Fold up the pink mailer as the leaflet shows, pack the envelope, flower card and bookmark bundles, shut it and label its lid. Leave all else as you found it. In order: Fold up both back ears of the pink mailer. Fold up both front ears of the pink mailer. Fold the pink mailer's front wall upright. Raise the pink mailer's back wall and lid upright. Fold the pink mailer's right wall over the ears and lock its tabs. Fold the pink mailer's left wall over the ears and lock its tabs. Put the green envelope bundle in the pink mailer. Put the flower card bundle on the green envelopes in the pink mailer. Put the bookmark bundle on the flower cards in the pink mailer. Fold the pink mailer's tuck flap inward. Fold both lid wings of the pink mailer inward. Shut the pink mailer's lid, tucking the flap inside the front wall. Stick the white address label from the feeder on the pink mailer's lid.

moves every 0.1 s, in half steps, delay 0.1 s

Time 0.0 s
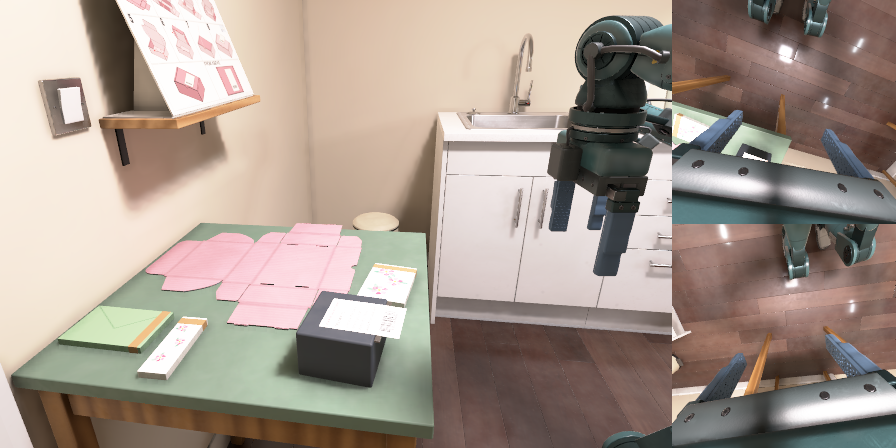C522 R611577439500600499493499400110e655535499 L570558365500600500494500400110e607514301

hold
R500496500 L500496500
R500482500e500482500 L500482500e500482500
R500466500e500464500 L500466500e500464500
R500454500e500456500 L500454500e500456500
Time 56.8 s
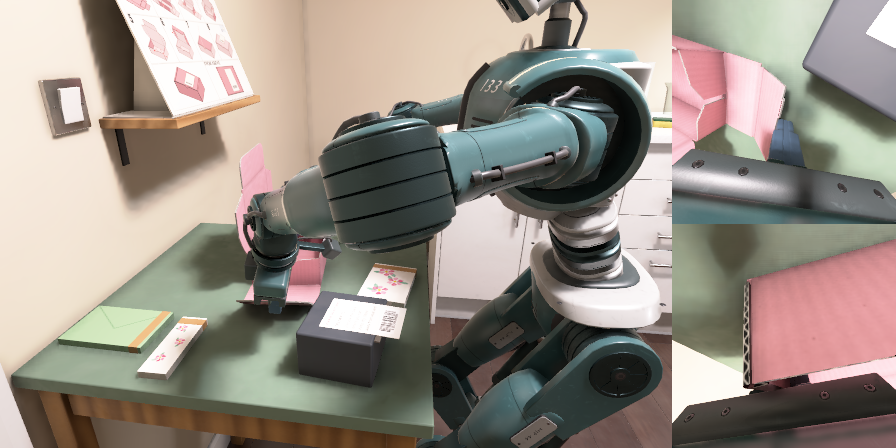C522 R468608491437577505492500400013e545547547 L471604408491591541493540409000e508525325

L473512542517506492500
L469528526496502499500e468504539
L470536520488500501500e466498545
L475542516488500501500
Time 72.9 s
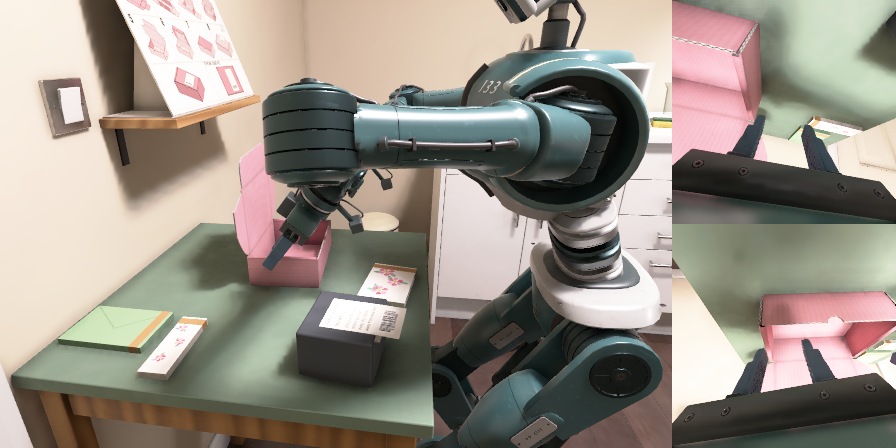C522 R489587480444583502513511401049e545536549 L466588421441580510486502401052e495520345

R565502419521446468517 L394502427498508482520e527494458
R563510421519446469500 L384506446496506484500e501500498
R562516423519446469518 L378510462494504485519e480504529
R560518426516446471500 L375514479492502485500e465508558
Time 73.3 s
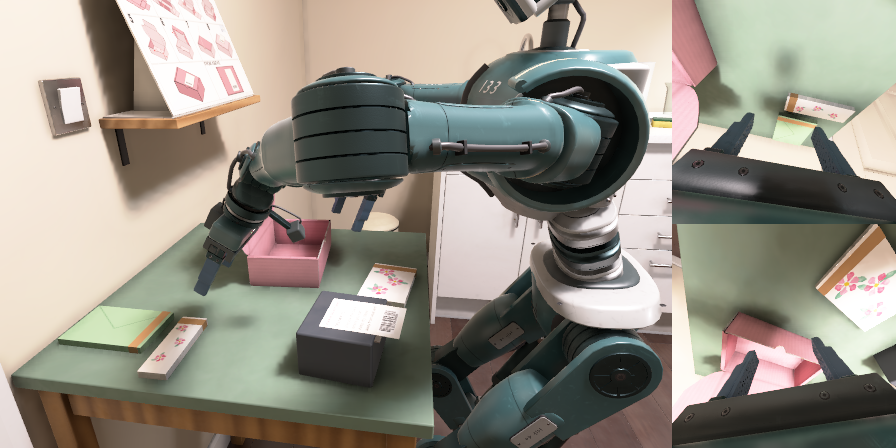C522 R503587462467594499553518417075e532530537 L443588405452587512481503402081e501518334

R555520431512450472516 L383516491493502487516e459514576
R549520439508456475500 L397514500493500489500
R543518446505460480500 L411512505494500491500
R536516454504464483504 L422512509494500491504
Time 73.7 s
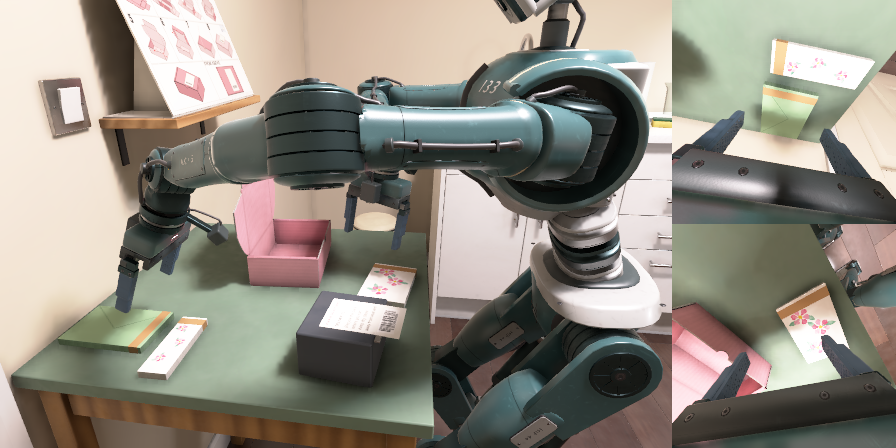C522 R515591446487599500583511445100e522530521 L417590401462592509480501402106e493521349

R530514464504472485500 L437512511494500493500
R523510474502480489500 L457510510497500495500
R511506485501490494500 L481506507
hold
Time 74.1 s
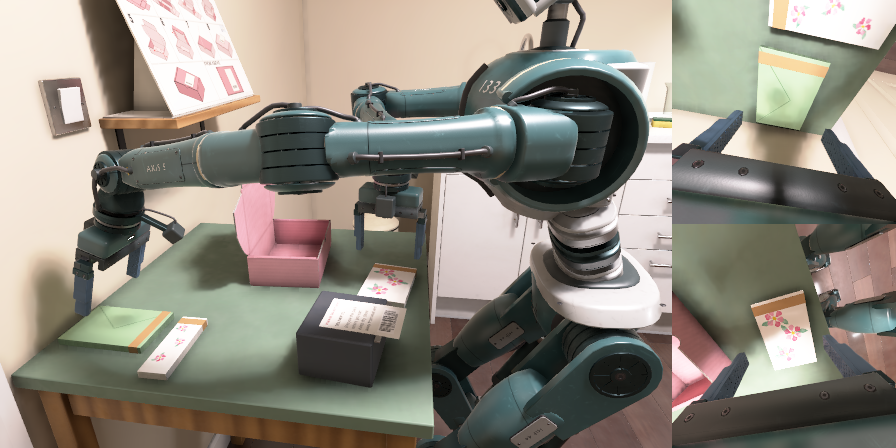C522 R522594438499600501594502465104e519533512 L403592403467594506480500402110e488528367

hold
hold
hold
hold
hold
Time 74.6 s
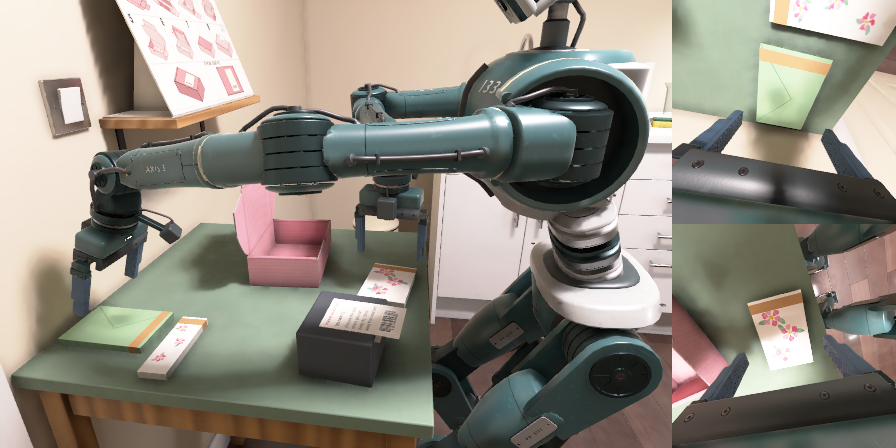C522 R522594437500600501594501466104e518533511 L403592403467594506480499402110e488529369

R502500500 L502500500
hold
R500500500
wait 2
L500510502
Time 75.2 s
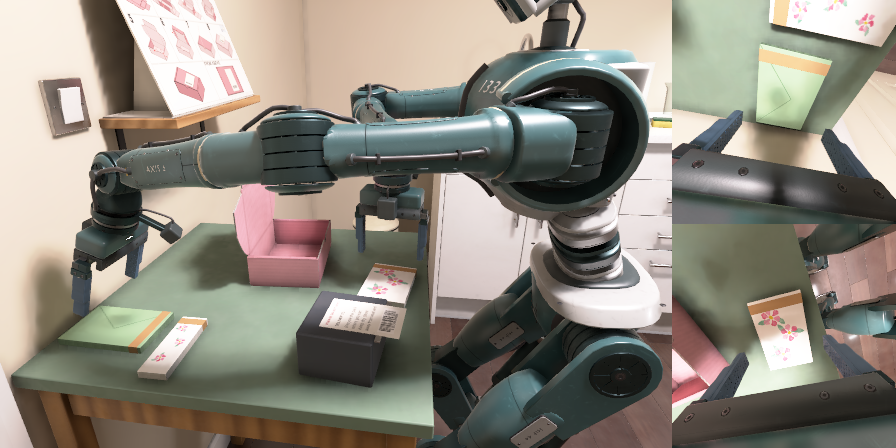C522 R523594437500600501594501466104e518533511 L403592403467594506480499402110e488529368

L502524501500498500500
L502542501
L505558503500498500500
L505560503
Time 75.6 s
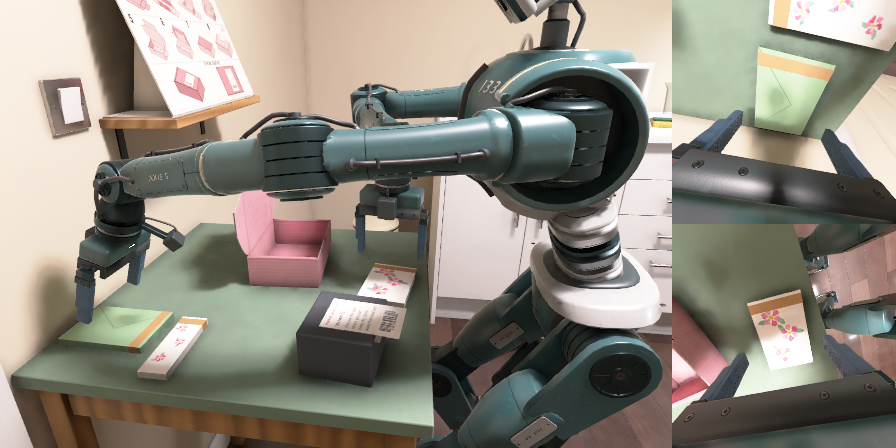C522 R522594437500600501594501466104e518533511 L403597403467594506481499402110e488531369

L502552500
L500538500
L500524500
L500510500
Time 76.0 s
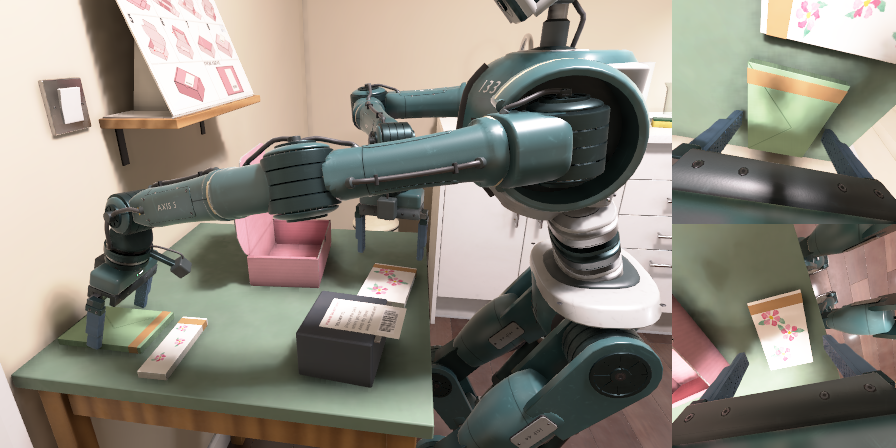C522 R522594437500600501594501466104e518533511 L404609403467594505482499402110e488538371

hold
hold
L500500500500498500485
hold
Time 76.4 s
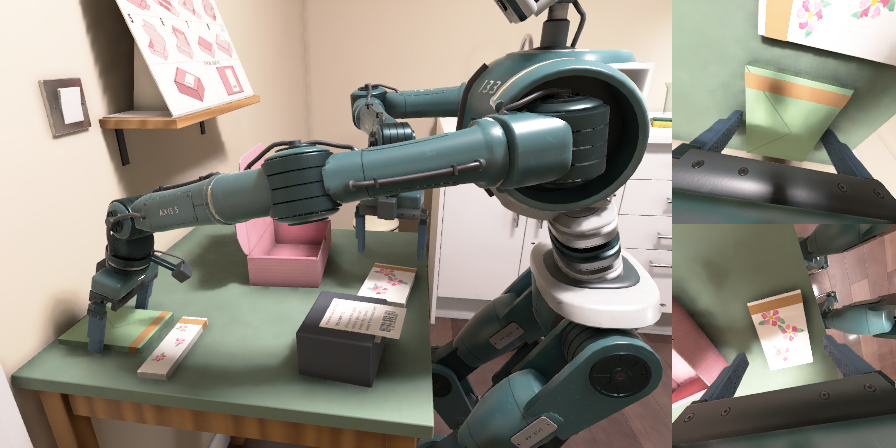C522 R522594438500600501594501466104e518533511 L404610403467594505482499402110e489539372

L500500500
hold
hold
hold
L504492499500502500493e498486492
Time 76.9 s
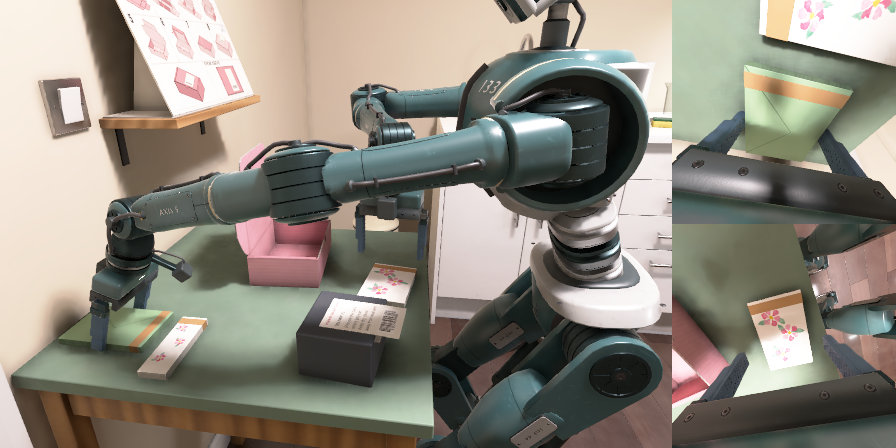C522 R522594438500600501594501466104e518533511 L404610403467594505483499402099e489539372

L514480497500504498504
L539466491499510494500
L569458487498520492500
L595456483498528490500
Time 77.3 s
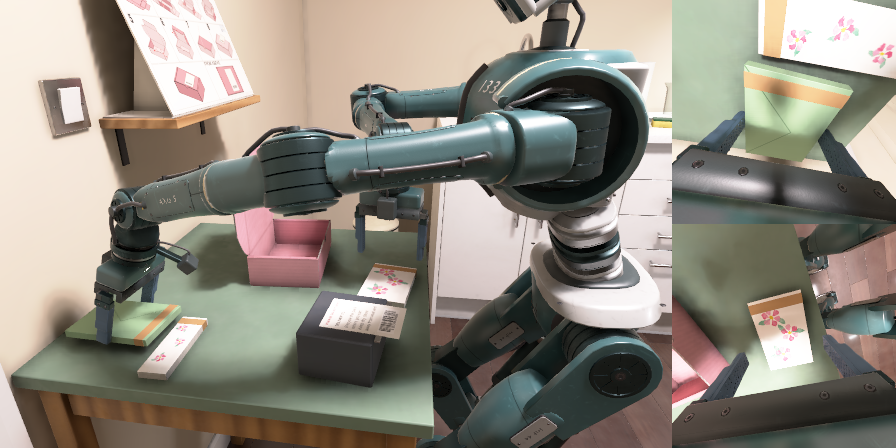C522 R522594438500600501594501466104e518533511 L410605402469595506477499403099e489534365

L615458482497534486500e532450402
L624462486499538486500e536460411
L630462491501540485500e543468415
L628464502501542487500e539478433
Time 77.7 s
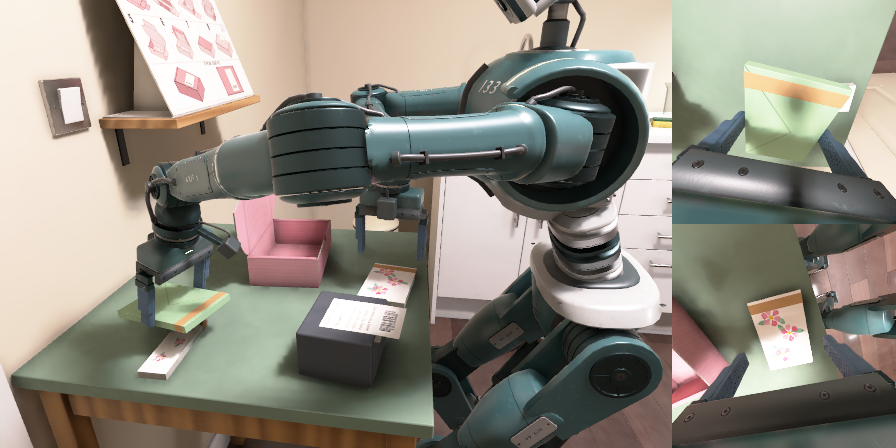C522 R522594438500600501594501466104e518533511 L435596399480597512453501412099e495523343

L627464515502548489500e536482446
L621466530502552491500
L615470548504554493500
L599476571507556496500
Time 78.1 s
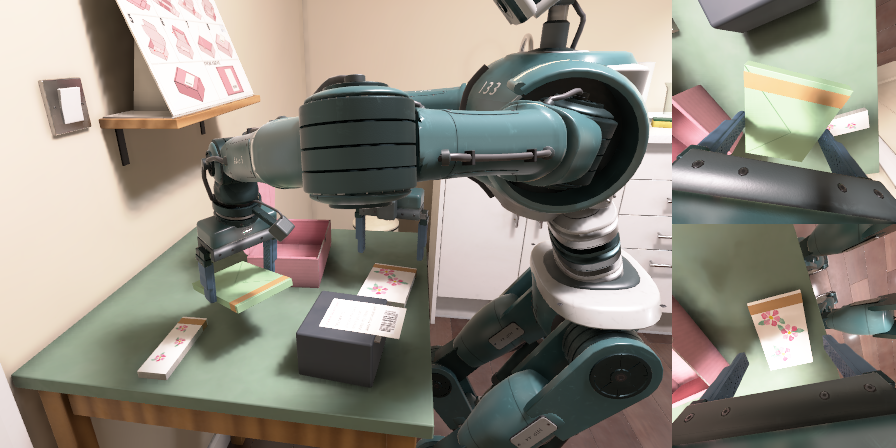C522 R522594437500600501594501466104e518533511 L461589404491598518425506434099e503519331

L584482591510558498500
L559490607510554500500e461496561
L537496621509550504500e454492581
L517502628510544508500e453502596
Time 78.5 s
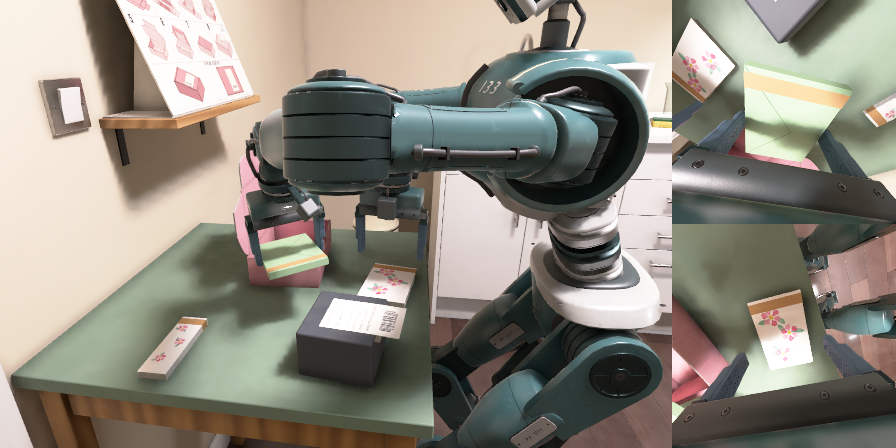C522 R522594437500600501594501466104e518533511 L477585424501597526405509471099e499519337

L502508629510540508500e457514605
L488512622508534508500e467516603
L482514613508530508500e476518598
L484510588506522509500
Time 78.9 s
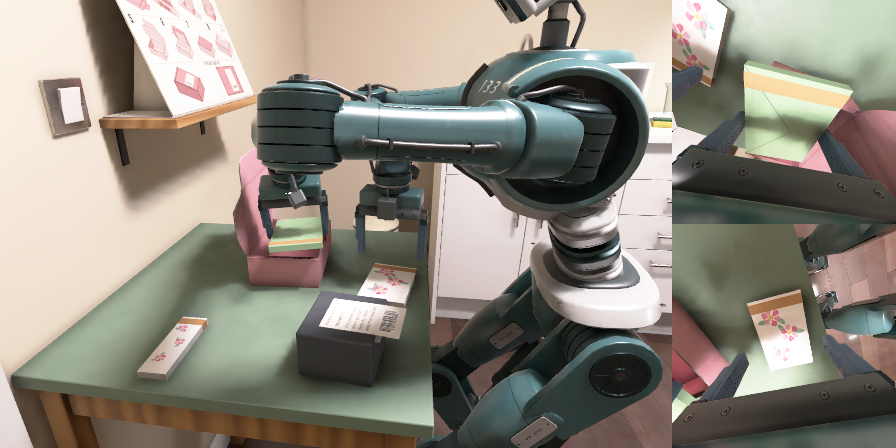C522 R522594437500600502594501466104e518533511 L477587452504595531400504500099e490520360

L487506557506512507500
L492504527503506503500
hold
hold
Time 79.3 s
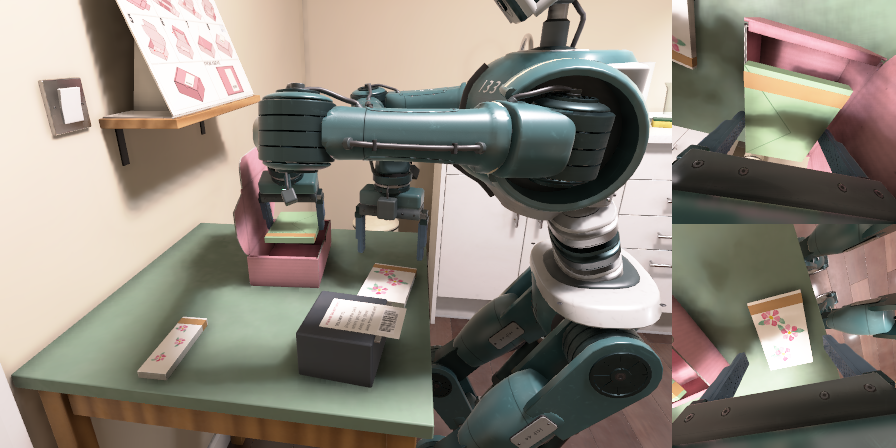C522 R522594437500600501594501466104e518533511 L475589463504594533400501510099e488523372

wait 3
L498498499
hold
hold
L500500498
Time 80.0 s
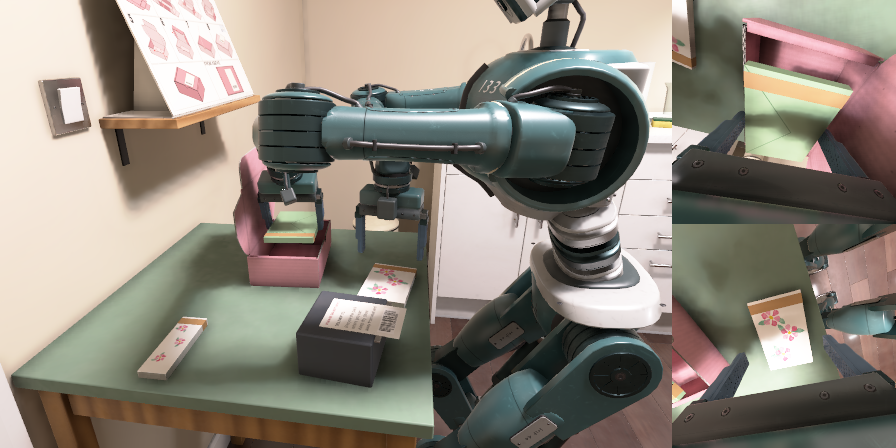C522 R522594437500600501594501466104e518533511 L475589462504594533400501509099e488523372

hold
hold
L498506500
L494514501
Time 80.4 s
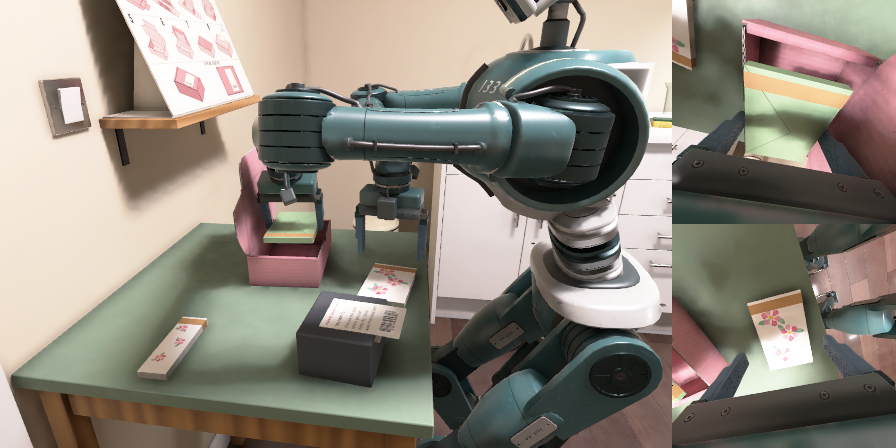C522 R522594438500600501594501466104e518533511 L475589462504594533400500509099e488523372

L490530500
L490546500
L494560499
L498566500
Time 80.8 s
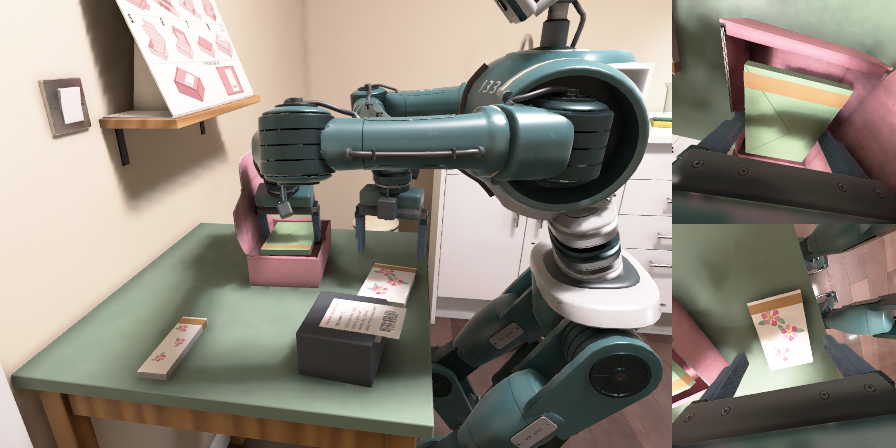C522 R522594438500600501594501466104e518533511 L473597462504594533400501509099e488527373

L500560500e500526510
L500546500
L500528500
L502516500
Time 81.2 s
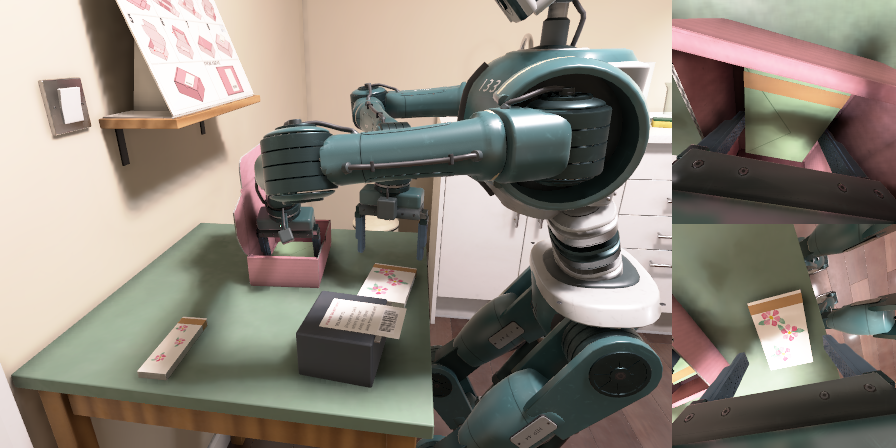C522 R522594438500600501594501466104e518533511 L473609462504594533400501510099e488533375

hold
hold
R500512500 L500504498500500498510
R498528500500498500500 L500502500500500498505
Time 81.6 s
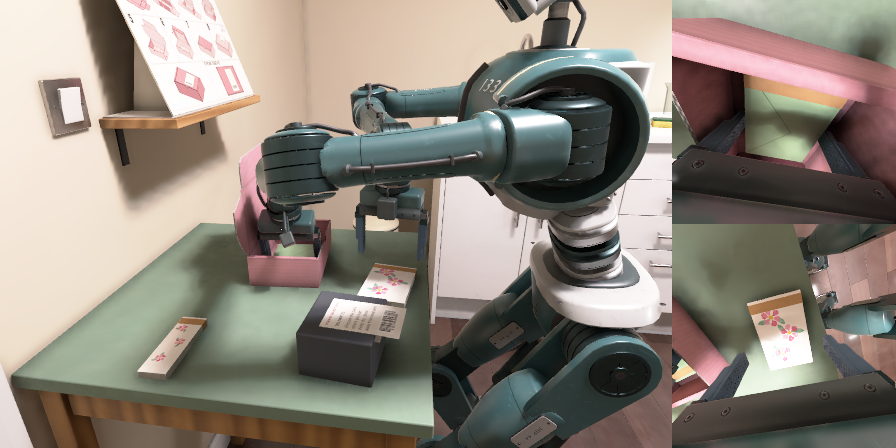C522 R523594437499600501594501466104e518533511 L473609462503594533400500509099e488534375

R499546502 L500490500
R499556502498498500500 L502470500
R500556500 L500438498
R500548500 L501416494500500500497
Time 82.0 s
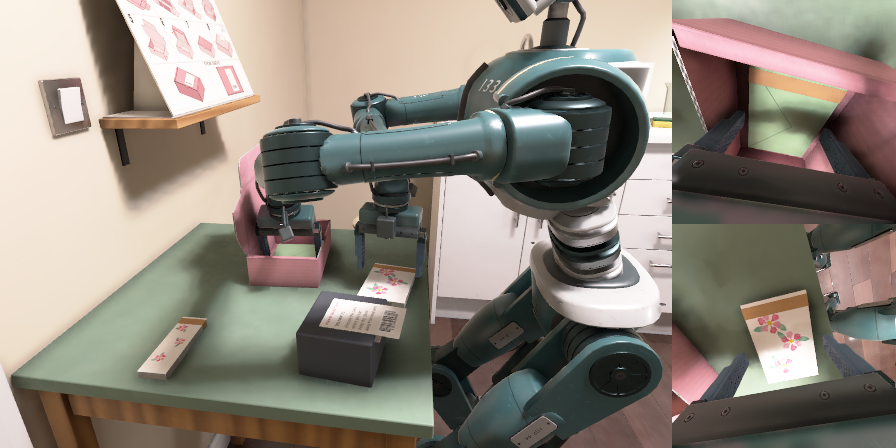C522 R522605438500600501595501468104e519538511 L473605462504594533400500509104e488533374

R500532500 L506416474498500500500e502448473
R500518500500500500481 L511432450494500501494
R500508500 L513460419493498504500
L511484392491498504493
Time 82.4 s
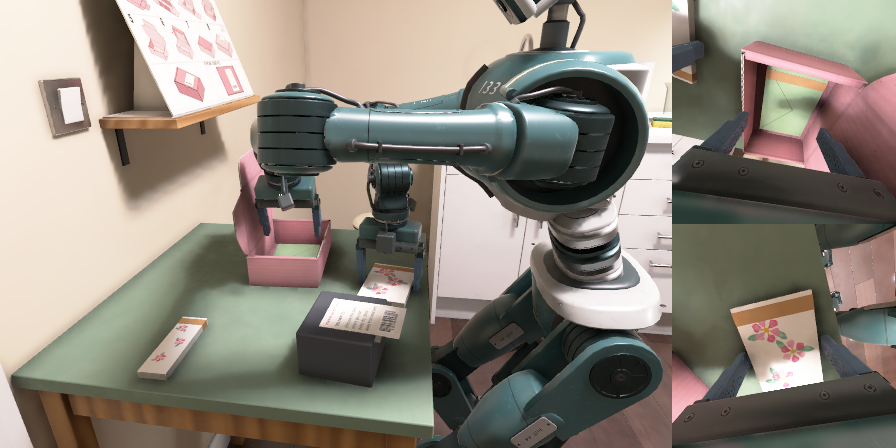C522 R522611438500600501595501468094e520543511 L474589454502595531400499509095e488523367

L501500378487500505500e525482409
L487506378484500504492e529486417
R500500500500500500493 L469506382484500504500e531494425
R500500500500500500504 L452508388484502502493e529498440
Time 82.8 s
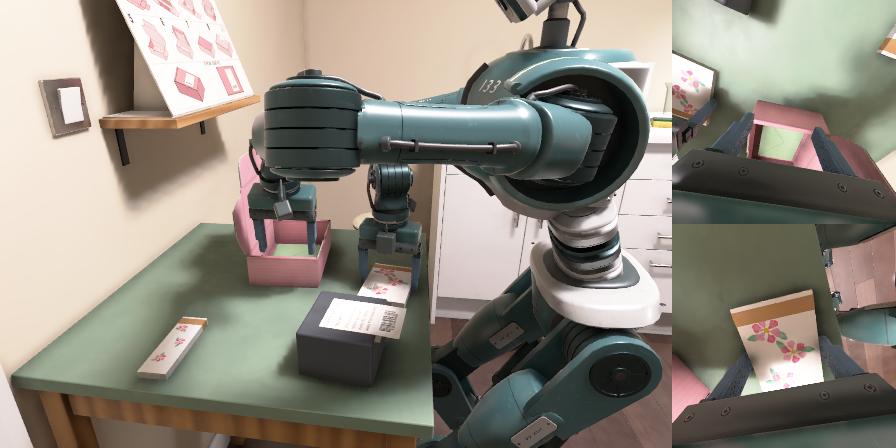C522 R522611438499600501595501468089e520543511 L473588428498598522400496508080e494519348

L434508397484504502500e520500462
L420508406484504500493e511504479
L407508415485504499500e500508498
L404510427485504497495e490508517
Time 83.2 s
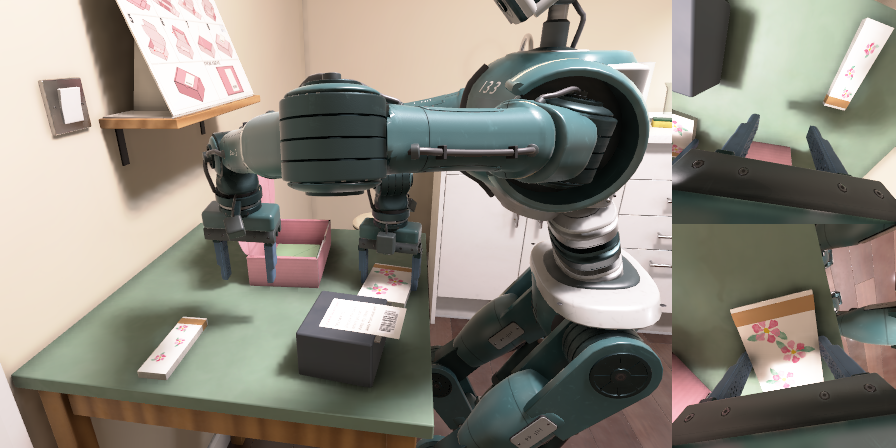C522 R522611438499600501595501467089e520543511 L458590406498599511401497511066e498519338

L400510436485504497500e478506538
L405508447487504499500
L425506463490504500500
L452504479494502499500
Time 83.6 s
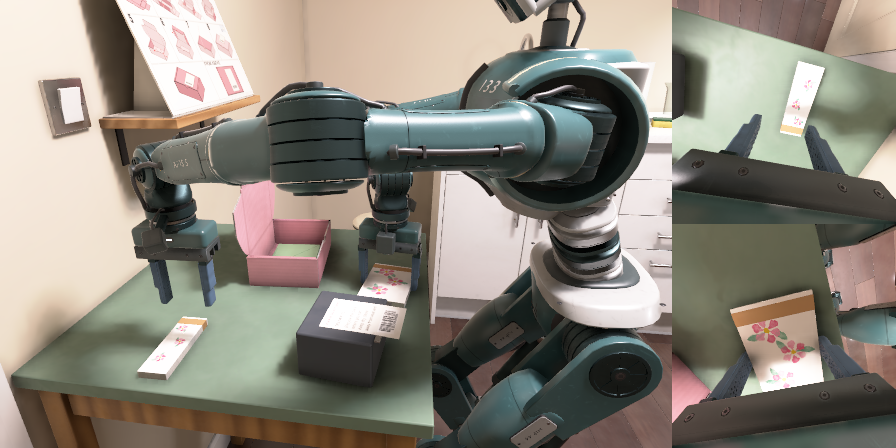C522 R522611438499600501595501467089e520543511 L438592392500600501401500515061e495521344

L475502492
L491500498498500500497
hold
hold
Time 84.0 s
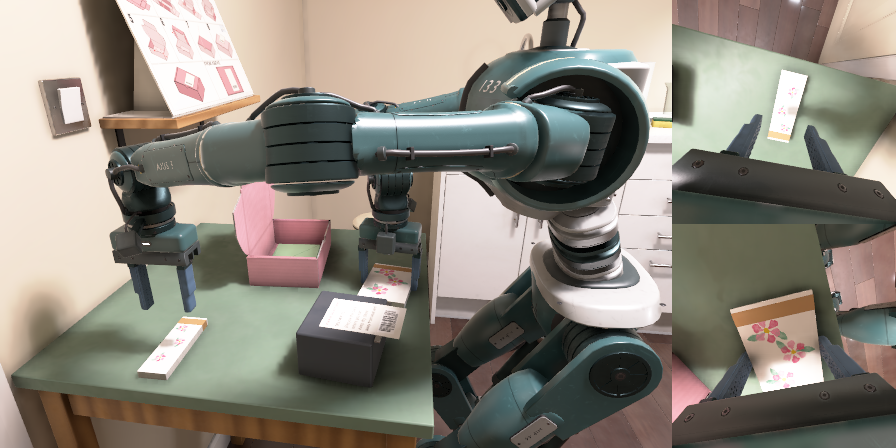C522 R522611438499600501595501468089e520543511 L433592390501600499401501515058e493523349

L500500502500500502500
hold
hold
hold
R498490500
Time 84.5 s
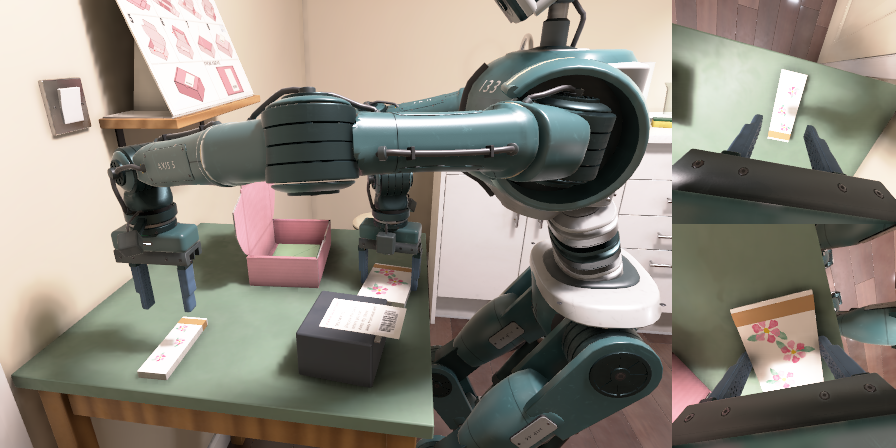C522 R522611438499600501595501468089e520543511 L433592390500600499401500515058e493523349

R493478504500498500500
R480460513499496502500
R465444525499492502500
R447434535499488504500
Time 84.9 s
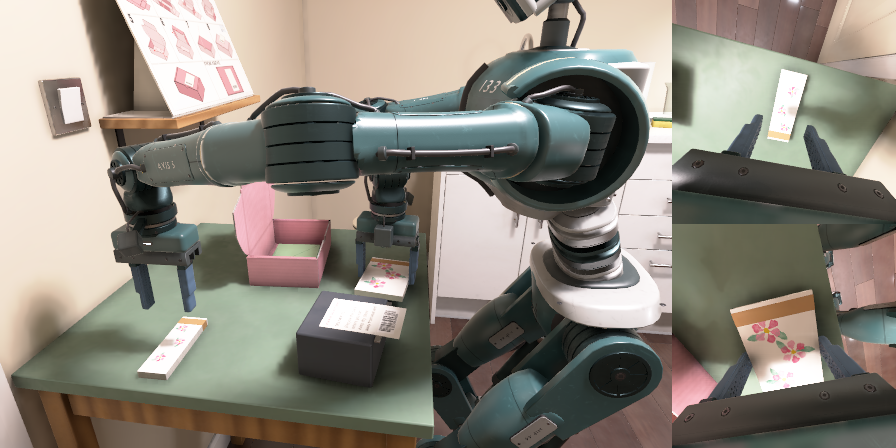C522 R520606439499600500595501469089e520540513 L433592390500600499401500515058e493523349

R433432545499488504500
R420438550499488502500
R414450552500488500500
R408464553502488500500e510474522
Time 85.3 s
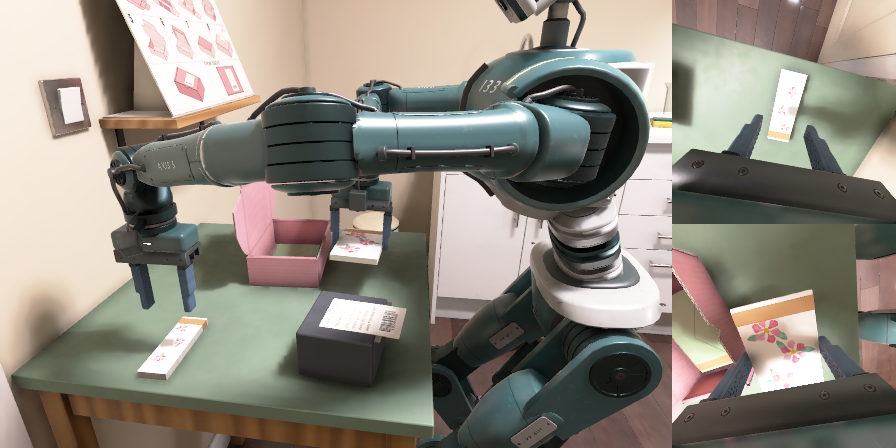C522 R506592448497600499597503478089e523531522 L433592390500600499401500515058e493523349

R406478552502488500500e507480511
R405496550504490499500
R414510543504492499500
R436512532502494500500
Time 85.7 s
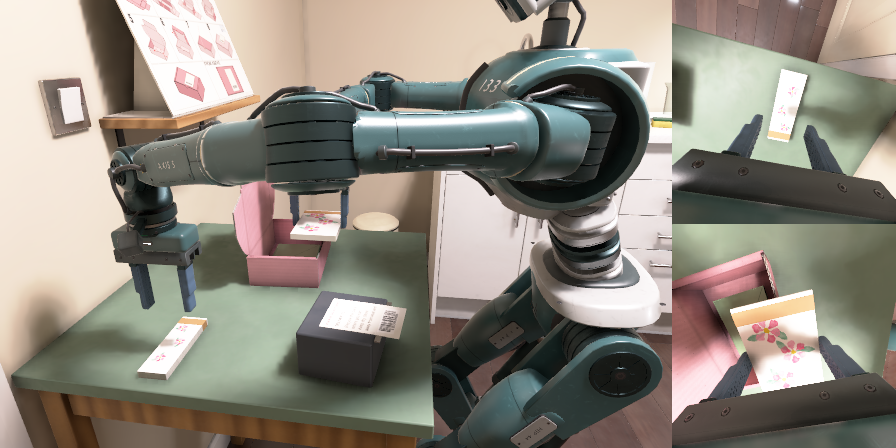C522 R486587460498600500599502486089e524527525 L433592390500600499401500515058e493522349

R458512522502496500500 L500500500
R480508511
hold
hold
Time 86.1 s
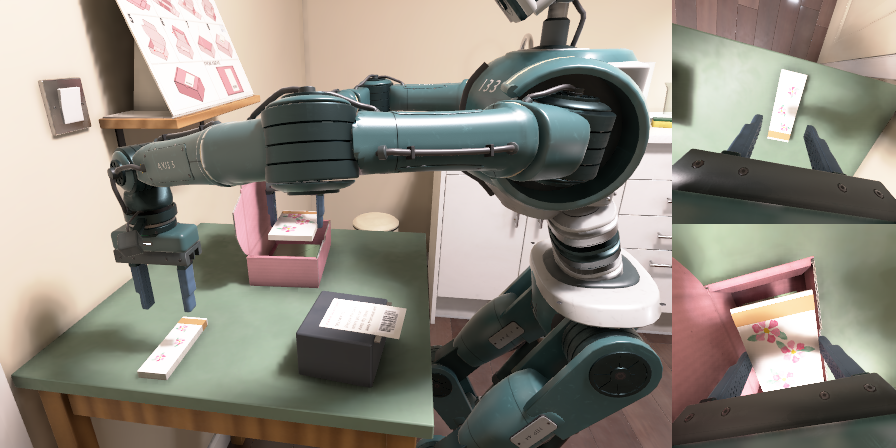C522 R476589465500600501599501489089e523529523 L433592390500600499401500515058e493522349

hold
hold
R496504499
R492512500
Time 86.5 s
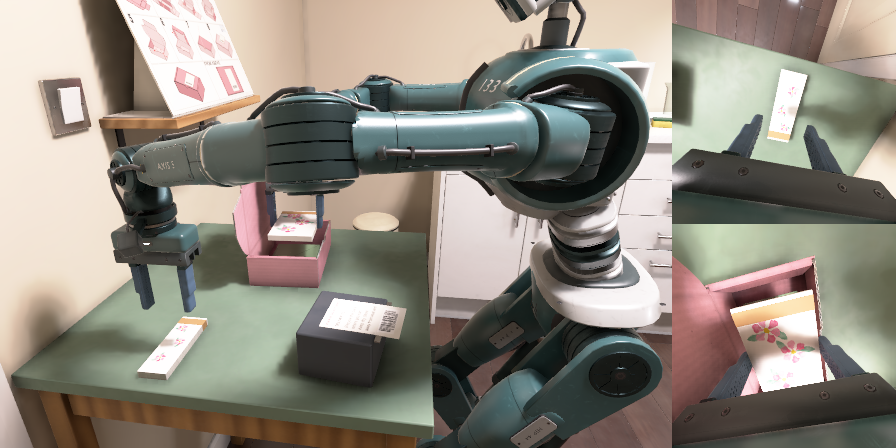C522 R476589465499600501599501489089e523529523 L433592390500600499401501515058e493522349

R490526500
R490540500
R494552499
R496556501
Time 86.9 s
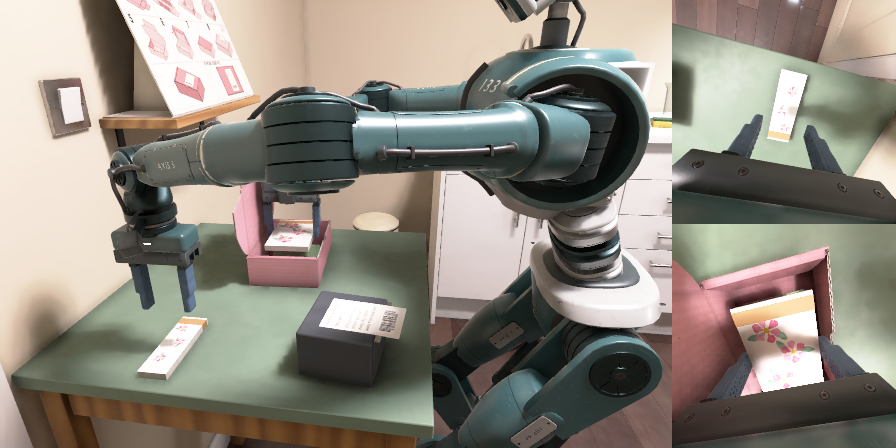C522 R473596466499600501599501489089e522532521 L433592390500600499401501515058e493522349

R498550500e501520498
R500540500e499510496
R500524500e499510496
R500512500
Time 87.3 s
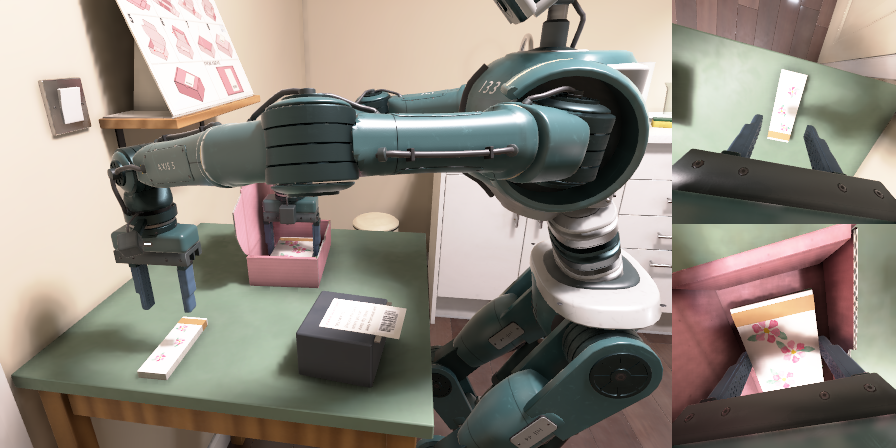C522 R473606466499600501599501489089e522537520 L433592390500600499401501515058e493523349

hold
hold
hold
hold
R500504500500500500510 L500514500
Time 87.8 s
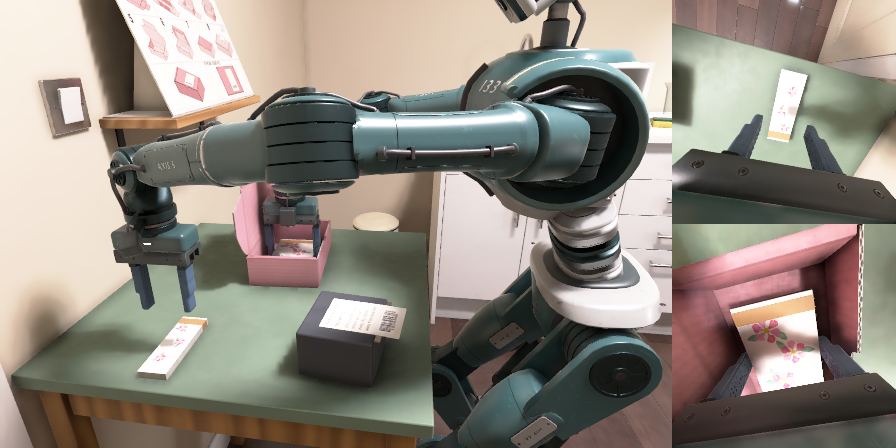C522 R473607466499600501599501489089e522538520 L433592390500600499401500515058e493523349

R500502500500500500509 L498530500
R500490500 L498550500
R500470500 L498562500
R500442502500502502500 L500560498e496526509
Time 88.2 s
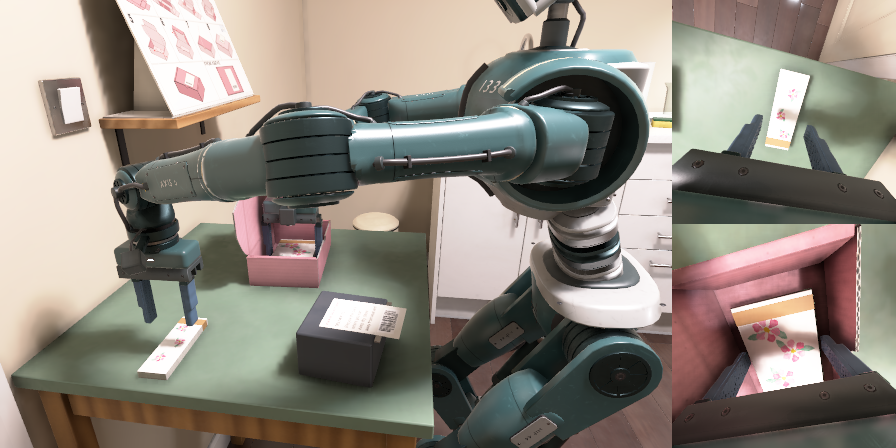C522 R473606466499600501599501489098e522538520 L433600390501600499401501515058e493526350

R501420506497508503495 L500550498e495518512
R507418513488522503500 L500534500
R515430521478538503494 L500520500500500500481
R520446532466554504500e553490582 L500510500
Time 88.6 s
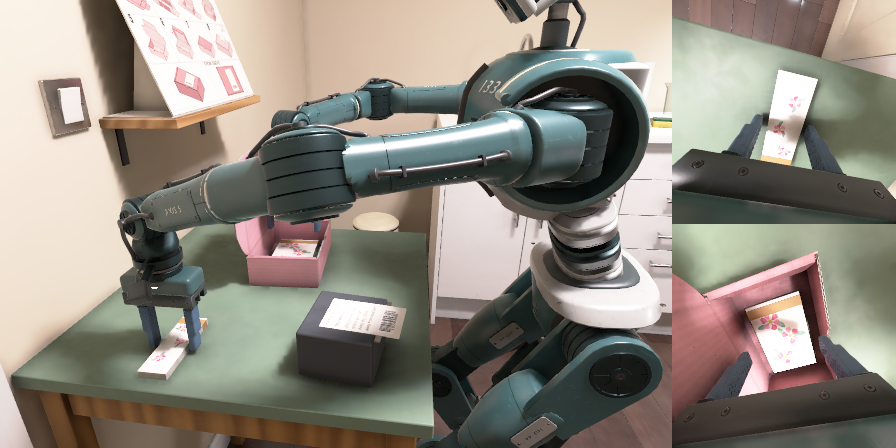C522 R474590467497600495597502477089e524531525 L433610390501600499401501515058e492531352

R520460540457568502494
R517466543453572495500
R514468540452570489494
R510468541451568483500
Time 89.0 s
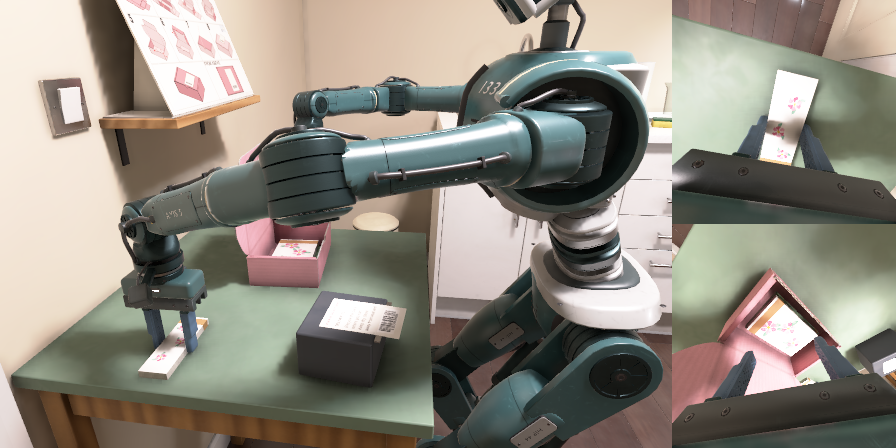C522 R478580476487594467574487434077e538532543 L433611390501600499401501515044e492532352

R506468540451564475493 L500498500500500500494
R501468537449560469500e556510536
R496470536448558463494 L500500500
R492468535448554457500
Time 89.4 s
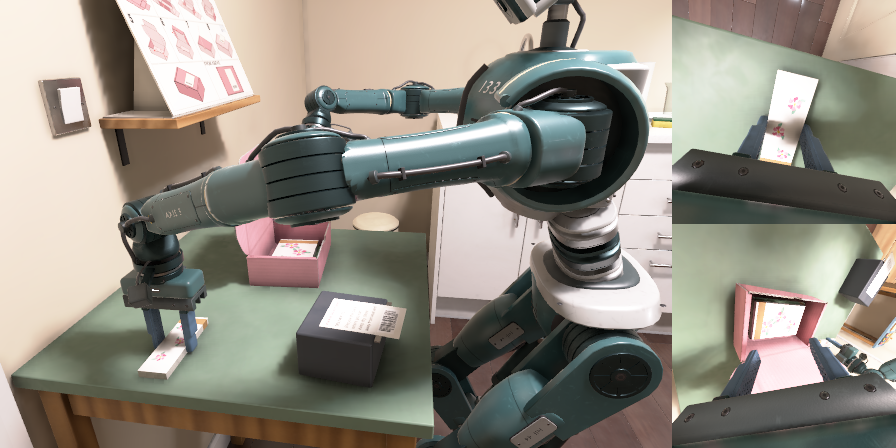C522 R479573484482579441531448420064e552536554 L433610390501600499401501515044e492531352

R489468531447550453494
R486468528448546449500
R484468527449540444494
R479468524451536442500
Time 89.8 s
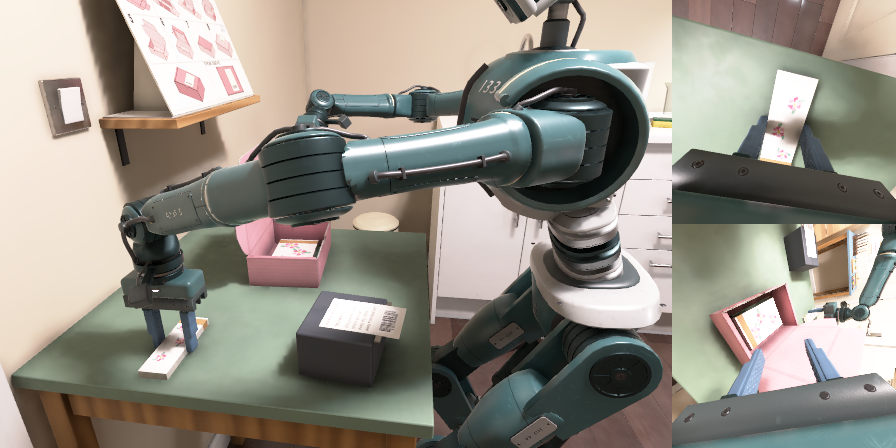C522 R477566491481558421478419446052e559539557 L433611390501600499401501515044e492531352

R476468520452532438493e488506493
R471466515451526434500e473512484
R468466512453520433494e465532474
R465468508456516430500e459542465
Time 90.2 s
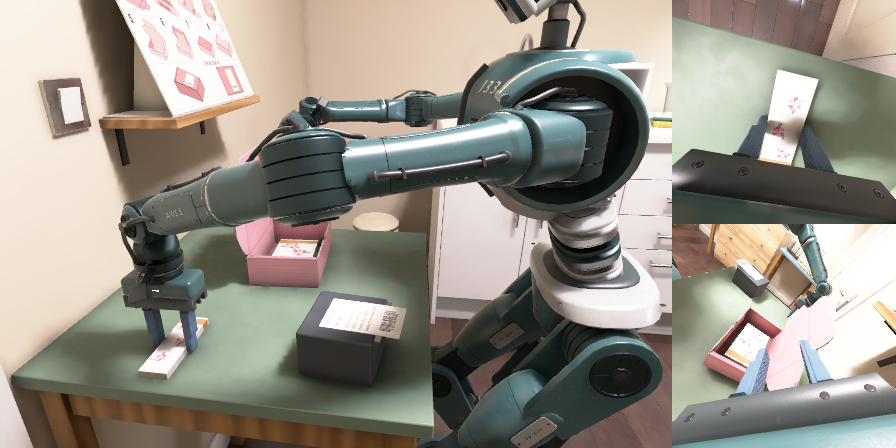C522 R471559496484534407432428486039e556542555 L433611390501600499401501515044e492531352

R463468507455512426495e454546456
R462470503458508430500e448542449
R461472501463504433500e449536444
R471478499473502449500e459522457
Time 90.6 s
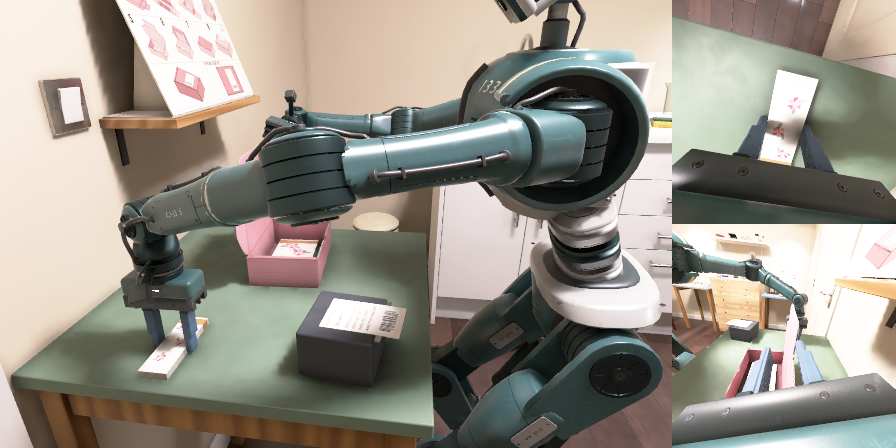C522 R463552497488510401404473509032e546551546 L433611390501600499401501515044e492531352

R481488498484500467500e474512469
R489494498492500483500
R498498499497500495497
R500498500
